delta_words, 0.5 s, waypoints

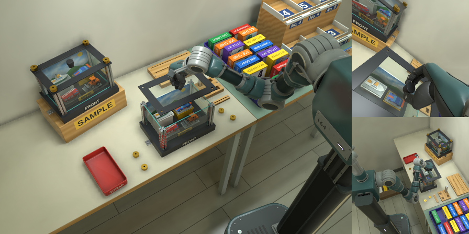R 7 902 896, -1 100 -1, -55 0 83, 16, tips 15 30 124, 24 62 125, 6 60 125, -10 42 56, -22 42 51. Base. Camera 1130, 0 78 63, 100 0 0

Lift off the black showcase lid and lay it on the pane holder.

R right 2 away 208 tipleft 1 close 15t502519494i498488496m500491496r500500500l501499500 B500500500
